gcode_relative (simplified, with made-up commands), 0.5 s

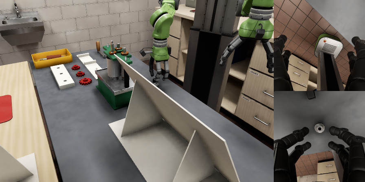R 464 -10 903, 0 0 -100, -53 -84 0, 40, tips 18 -28 147, 18 28 147, -18 28 147, -18 -27 146. L 455 337 1059, 0 0 -100, 32 -95 0, 126, tips 18 74 147, 18 -74 147, -18 -74 147, -18 74 147. Base. Camera 1182 472 1345, -65 -55 -52, -65 76 -1

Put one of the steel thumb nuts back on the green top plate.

T1 G91 G1 X4.4 Y7.8 Z0.0 A-0.2 B0.2 C-36.7 S39.5
